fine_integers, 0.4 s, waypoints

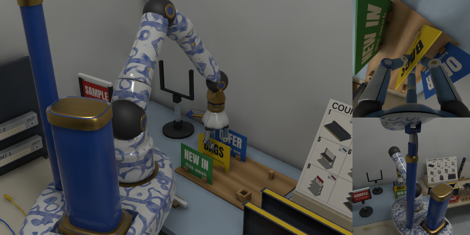R 438 -143 77, -5 2 -100, 89 -45 -6, 0, tips 0 -7 146, 6 5 145, -5 4 146. Base. Camera -1015 -550 1071, 81 30 -50, 33 -94 -4
43752,-14307,7685,-26312,-16288,494,0,0,-750,14624,571,463,14510,-472,445,14600,0,0,0

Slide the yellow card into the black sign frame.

43758,-14311,7692,-26317,-16285,493,5282,0,2835,11683,-3229,-1837,10110,3256,-1852,10073,-3,0,0
